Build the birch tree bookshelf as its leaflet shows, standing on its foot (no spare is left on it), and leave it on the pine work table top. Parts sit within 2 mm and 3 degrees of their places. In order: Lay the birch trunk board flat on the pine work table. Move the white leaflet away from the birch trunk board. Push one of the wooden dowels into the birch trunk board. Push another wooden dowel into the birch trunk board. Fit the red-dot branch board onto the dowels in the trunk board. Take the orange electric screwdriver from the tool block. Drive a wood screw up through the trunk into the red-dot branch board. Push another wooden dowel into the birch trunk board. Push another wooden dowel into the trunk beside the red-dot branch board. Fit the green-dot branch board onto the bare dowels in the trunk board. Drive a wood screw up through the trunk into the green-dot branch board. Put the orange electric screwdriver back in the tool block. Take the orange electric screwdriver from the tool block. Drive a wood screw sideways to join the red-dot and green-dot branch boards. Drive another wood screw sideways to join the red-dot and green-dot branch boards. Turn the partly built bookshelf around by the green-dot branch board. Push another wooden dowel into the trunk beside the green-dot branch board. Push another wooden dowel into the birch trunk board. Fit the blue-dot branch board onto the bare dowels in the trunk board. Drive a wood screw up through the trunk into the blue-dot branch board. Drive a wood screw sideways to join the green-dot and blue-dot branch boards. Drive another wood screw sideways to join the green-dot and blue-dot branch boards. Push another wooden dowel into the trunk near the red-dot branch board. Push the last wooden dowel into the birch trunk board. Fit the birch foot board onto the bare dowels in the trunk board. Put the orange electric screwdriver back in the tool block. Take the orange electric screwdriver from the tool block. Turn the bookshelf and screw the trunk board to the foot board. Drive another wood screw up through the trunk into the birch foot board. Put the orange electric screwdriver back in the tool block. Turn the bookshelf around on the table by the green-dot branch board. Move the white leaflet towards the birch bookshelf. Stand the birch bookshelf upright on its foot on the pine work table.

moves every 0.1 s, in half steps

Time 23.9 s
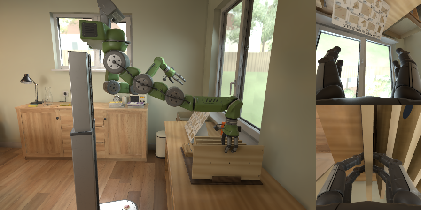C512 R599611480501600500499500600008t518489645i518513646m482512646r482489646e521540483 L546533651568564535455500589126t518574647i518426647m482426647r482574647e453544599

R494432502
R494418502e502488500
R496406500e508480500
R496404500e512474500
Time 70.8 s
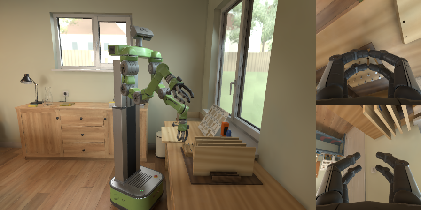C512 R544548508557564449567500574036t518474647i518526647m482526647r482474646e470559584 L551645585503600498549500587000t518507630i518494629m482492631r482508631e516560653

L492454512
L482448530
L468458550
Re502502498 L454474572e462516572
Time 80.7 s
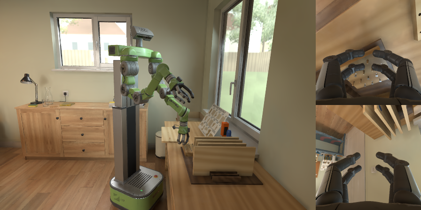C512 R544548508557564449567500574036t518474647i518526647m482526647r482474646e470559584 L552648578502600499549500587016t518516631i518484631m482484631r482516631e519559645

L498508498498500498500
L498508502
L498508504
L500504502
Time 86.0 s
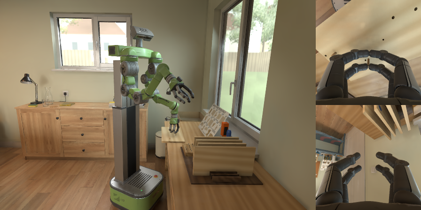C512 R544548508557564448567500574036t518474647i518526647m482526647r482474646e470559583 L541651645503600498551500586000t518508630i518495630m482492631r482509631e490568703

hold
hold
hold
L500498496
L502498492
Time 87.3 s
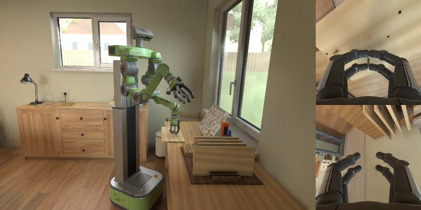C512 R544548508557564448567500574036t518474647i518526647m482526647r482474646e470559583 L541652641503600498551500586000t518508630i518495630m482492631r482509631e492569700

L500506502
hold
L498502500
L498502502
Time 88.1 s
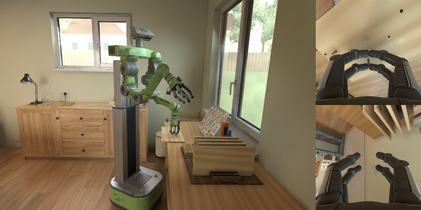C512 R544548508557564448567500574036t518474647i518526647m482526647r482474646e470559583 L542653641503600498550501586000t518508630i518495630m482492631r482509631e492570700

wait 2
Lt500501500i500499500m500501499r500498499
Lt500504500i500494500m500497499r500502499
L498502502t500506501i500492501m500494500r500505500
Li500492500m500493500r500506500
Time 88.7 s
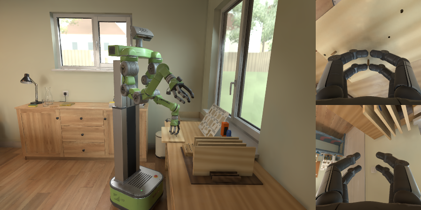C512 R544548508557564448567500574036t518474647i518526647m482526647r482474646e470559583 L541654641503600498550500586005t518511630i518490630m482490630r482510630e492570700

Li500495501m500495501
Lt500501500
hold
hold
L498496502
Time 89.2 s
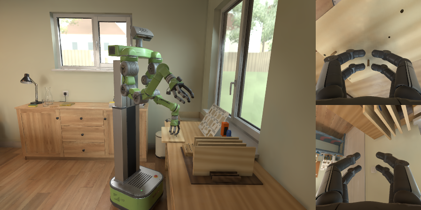C512 R544548508557564448567500574036t518474647i518526647m482526647r482474646e470559583 L541654641503600498551500586013t518514631i518486631m482485631r482515630e492570700

L498492502
L498490502
L498490502
L498492502
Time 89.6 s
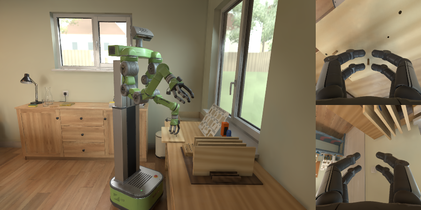C512 R544548508557564448567500574036t518474647i518526647m482526647r482474646e470559583 L541652641503600498550500586013t518514631i518486631m482485631r482515630e492569700

L498494502
hold
hold
Lt500496500i500503500m500503500r500497500
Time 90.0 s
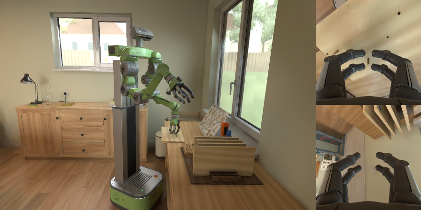C512 R544548508557564448567500574036t518474647i518526647m482526647r482474646e470559583 L541651642503600498550500586013t518514631i518486631m482485631r482515630e492569700

Lt500494500i500505500m500505500r500495500
Li500505500m500505500
Lt500496500i500505500m500505500r500495500
Lt500497500i500505500m500505500r500495500
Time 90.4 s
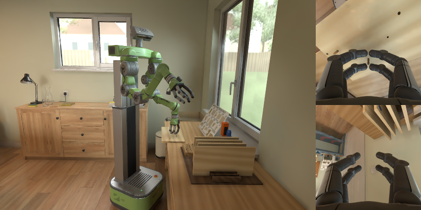C512 R544548508557564448567500574036t518474647i518526647m482526647r482474646e470559583 L541651642503600498551500586001t518508631i518491631m482491631r482509631e492569700

Lt500497500i500505500m500505500r500495500
L500500502t500501499i500501499m500501499r500499499
L500504502t500496497i500508496m500507496r500493496
L500508502t500498498i500504497m500504497r500496498
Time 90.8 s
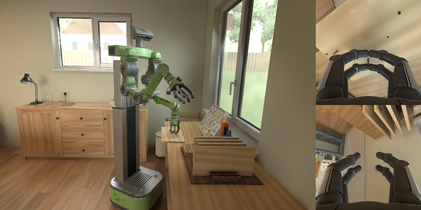C512 R544548508557564448567500574036t518474647i518526647m482526647r482474646e470559583 L541652642503600498551500586000t518507630i518494630m482494630r482506630e492569700

L498512500t500492496i500512493m500512493r500489494
L498512500t500496498i500506497m500507497r500494497
L498514502t500498499i500503498m500503499r500497499
L498516502t500499500i500502499m500502500r500498500
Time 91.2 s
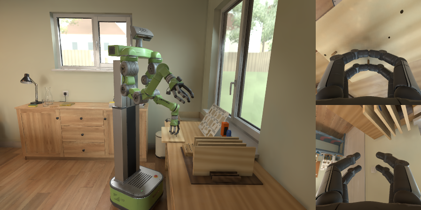C512 R544547509557564448567500574036t518474647i518526647m482526647r482474646e470559583 L541653641503600497551501586000t518506630i518495630m482495629r482506629e492570700

L498516502r500498500
L498516502t500499499
L498516504i500502498m500501500
L498516504
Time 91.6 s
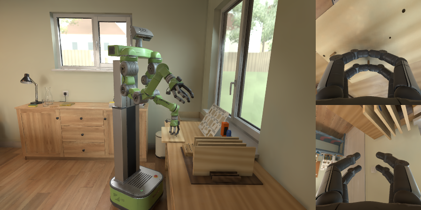C512 R544547509557564448567500574036t518474647i518526647m482526647r482474646e470559583 L541654641504600497550501586000t518507630i518494630m482494628r482507628e492570700

L498514504502500502500t500499499r500498501
hold
Li500502499
hold
L498510504r500499502
L498500504m500501502
L498488504
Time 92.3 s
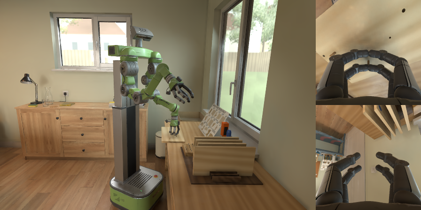C512 R544548508557564448567500574036t518474647i518526647m482526647r482474646e470559583 L541654641504600497551500586000t518507630i518494630m482494628r482507628e492570700

L496472504
L494456504
L490444506m500502499r500498499
L484438510
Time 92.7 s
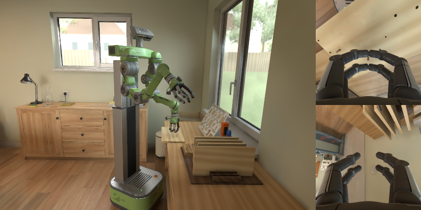C512 R544548508557564448567500574036t518474647i518526647m482526647r482474646e470559583 L540646642503600498550500586000t518507630i518494630m482494630r482507630e490567702

L480436512e486484520
L480442512e486496520
L484454510e490500516
Re502498500 L488470508e494502510
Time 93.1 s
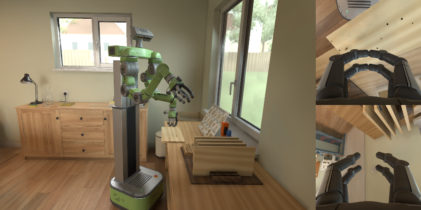C512 R544548508557564448567500574036t518474647i518526647m482526647r482474646e470559583 L537634644503600498550500586000t518507630i518494630m482494630r482507630e487565706

L492486506
hold
L498498502
hold
hold
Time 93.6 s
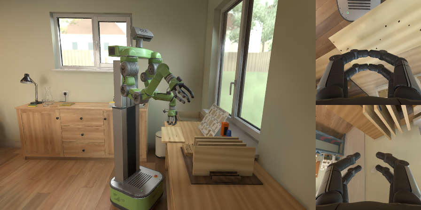C512 R544548508557564448567500574036t518474647i518526647m482526647r482474646e470559583 L536632645503600498551500586000t518507630i518494630m482494630r482507630e487565707

Lt500506506i500495506m500495506r500503504
Lt500525516i500473517m500474517r500526517
Lt500549519i500455519m500455519r500545519
Lt500555511i500443511m500443511r500557512
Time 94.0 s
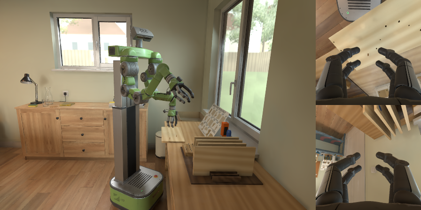C512 R544548508557564448567500574036t518474647i518526647m482526647r482474646e470559583 L536632645503600498551500586062t519541649i518463649m482463649r482537648e487565707

Lt500542501i500458502r500542502
Lr500523498
Lt500510498i500488497m500488497r500513498
Lt500504499i500493498m500493498
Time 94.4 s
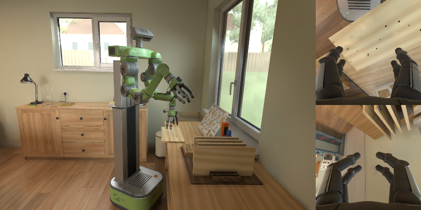C512 R544548508557564448567500574036t518474647i518526647m482526647r482474646e470559583 L536632645503600498551500586126t519573647i518429648m482429648r482572647e487565707

Lt500503500r500504499
hold
hold
Lt500499500 B501496500
B504491500
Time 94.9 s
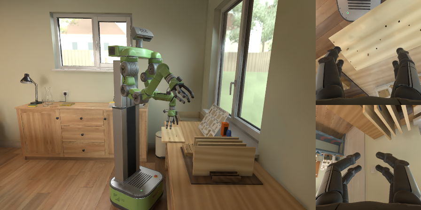C512 R544547508557564448567500574036t518474647i518526647m482526647r482474646e470559583 L536632645503600498551500586126t519575647i518426647m482426647r482574647e487565707

B506485500
B508480500
B511474500
B513468500
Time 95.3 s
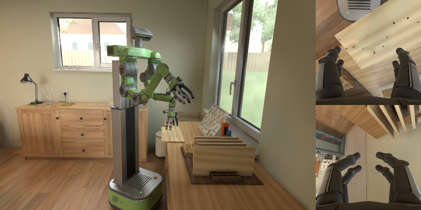C512 R543547500557564448567500574036t518474647i518526647m482526647r482474646e469559574 L534632636503600498551500586126t519574647i518426647m482426647r482574647e485565698

B515463500
B517459500
B519455500
B520450500
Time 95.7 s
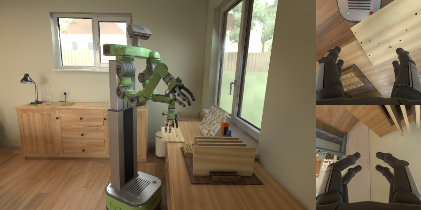C512 R540547482557564448567500574036t518474647i518526647m482526647r482474646e466559556 L532632618503600498551500586126t519574647i518426647m482426647r482574647e483565680

B522446500
B523442500
B525440500
B526437500
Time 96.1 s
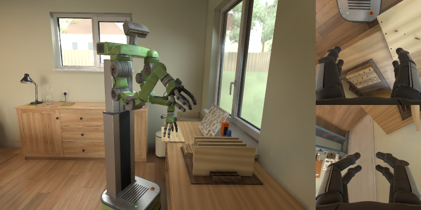C512 R537547456557564448567500574036t518474647i518526647m482526647r482474646e463559531 L528632592503600498551500586126t519574647i518426647m482426647r482574647e479565654

B527435500
B527433501
B528432501
B528431500
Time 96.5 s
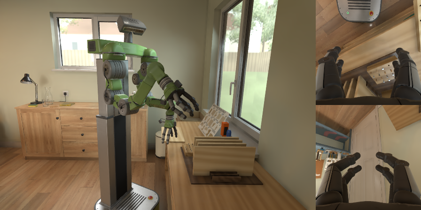C512 R533548426557564449567500574036t518474647i518526647m482526647r482474646e459559500 L524632562503600498550500586126t519574647i518426647m482426647r482574647e475565624

B528431500
B528431500
B527432500
B527433500
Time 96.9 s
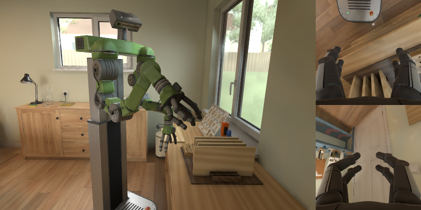C512 R528548394557564449567500574036t518474647i518526647m482526647r482474646e454559469 L520632531503600498550500586126t519574647i518426647m482426647r482574647e471565593

B527435500
B526437500
B524440500
B523443500
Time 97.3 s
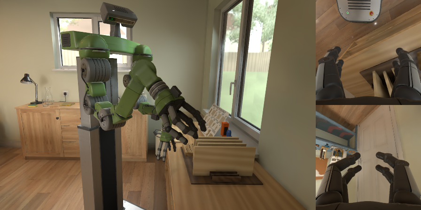C512 R524548366557564449567500574036t518474647i518526647m482526647r482474646e450559441 L516632502503600498550500586126t519574647i518426647m482426647r482574647e467565565

B522447500
B520450500
B519454500
B517459500
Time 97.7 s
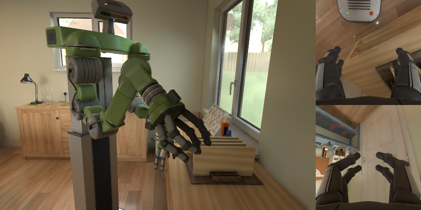C512 R521548343557564449567500574036t518474647i518526647m482526647r482474646e447559418 L512632479503600498550500586126t519574647i518426647m482426647r482574647e464565542

B515464500
B512469500
B510474500
B508479500
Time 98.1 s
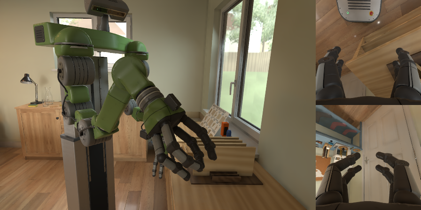C512 R519548329557564449567500574036t518474647i518526647m482526647r482474646e445559404 L511632466503600498550500586126t519574647i518426647m482426647r482574647e461565527

B506485500
B504491500
hold
hold
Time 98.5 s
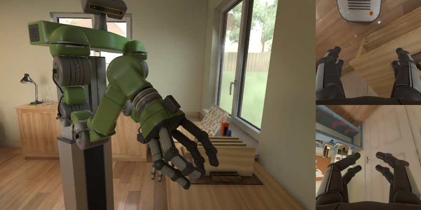C512 R518548323557564449567500574036t518474647i518526647m482526647r482474646e444559399 L510632460503600498550500586126t519574647i518426647m482426647r482574647e461565523

hold
hold
hold
hold
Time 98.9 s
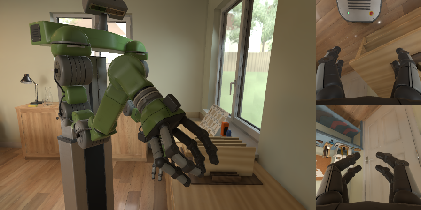C512 R519547324557564448567500574036t518474647i518526647m482526647r482474646e445559399 L510632461503600498550500586126t519574647i518426647m482426647r482574647e461565523

Re500498500 L522490488500498500500t500497500i500503500m500503500r500497500e514512480
Re500496500 L548480476500496500500t500491500i500509500m500509500r500491500e528518458
L572472466500494500500t500489500i500512500m500512500r500489500
L586470460500492500500t500490500i500511500m500511500r500489500
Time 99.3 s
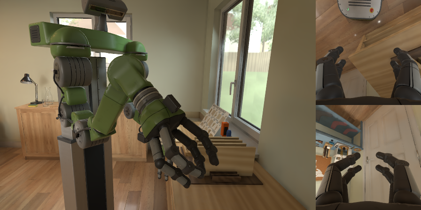C512 R519548324557564449567500574036t518474647i518526647m482526647r482474646e444559399 L519629456503600498548500588116t519566647i518434647m482435647r482566647e466567515

L594468460500490500500t500492499i500511499m500511499r500490499
L598470464500490500500t500494500i500511500m500511500r500489500
L600472470500490498500t500495500i500511500m500511500r500489500
L602474478500488498500t500494500i500512500m500512500r500488500
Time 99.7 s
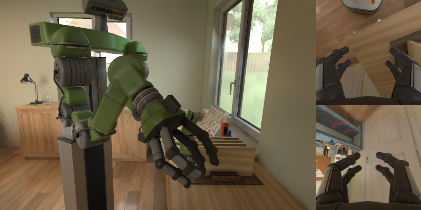C512 R519548324557564449567500574036t518474647i518526647m482526647r482474646e444559399 L537624449502600499543500590096t519558647i518446647m482446647r482554647e481565501

L604476492500484498500t500493500i500512500m500512500r500489500
L604478506502482500500t500492500i500512500m500512500r500489500
L598472522502480500500t500491500i500512500m500512500r500488500
L592462536500480498500t500491500i500512500m500512500r500488500
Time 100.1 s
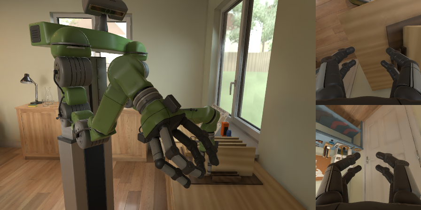C512 R519548324557564449567500574036t518474647i518526647m482526647r482474646e444559399 L562618449501600500530499595071t519548647i518461647m482461647r482540647e498560492

L584452548498480498500t500491500i500512500m500512500r500488500
L576448558500482500500t500491500i500512500m500512500r500488500
L570454568500484500500t500489500i500511500m500511500r500488500
L568462576500488498500t500488500i500505500m500505500r500494500
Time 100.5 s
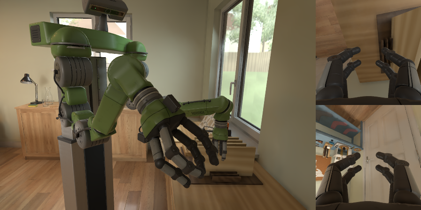C512 R519548324557564449567500574036t518474647i518526647m482526647r482474646e444559399 L577609458500600500518500598049t519538647i518473647m482474647r482528647e509554493

L564472582502490498500t500488500i500504500m500504500r500495500
L562478588502490500500t500494500
L558488592500492500500t500493498i500513496m500513496r500487496
L556494596500492498500t500497500i500501500m500501500r500499500
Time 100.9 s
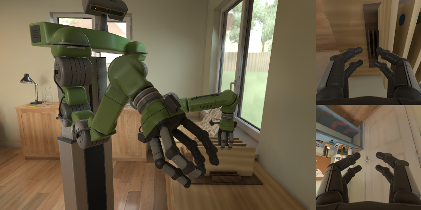C512 R519548324557564449567500574036t518474647i518526647m482526647r482474646e444559399 L592604478500600500510500599029t519525647i518480646m482480646r482520646e518550499

L552500598500492498500t500494498i500506498m500506498r500495498
L550502598500494498500t500487496i500513495m500513495r500487495
L548506598502494500500t500499500i500496501m500496501r500504501
L544508600502494500500t500502502
